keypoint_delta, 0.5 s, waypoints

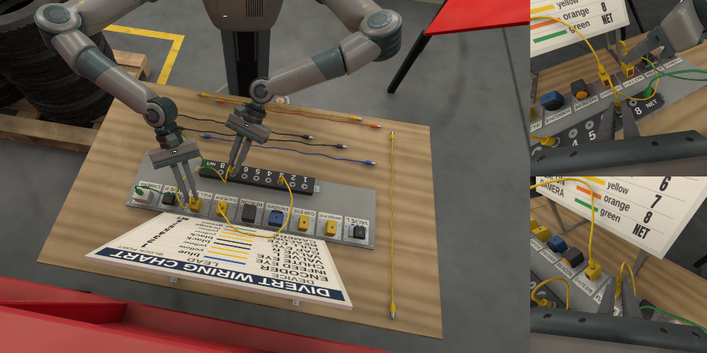R -199 827 294, 24 70 -67, -94 0 -34, 13. L -81 844 399, -35 69 -63, -87 1 50, 13. Base. Camera 1773, 2 92 40, 100 -2 0

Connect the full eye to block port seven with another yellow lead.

R500520498488504500512504508 L500520498512504497488504511 B501500500
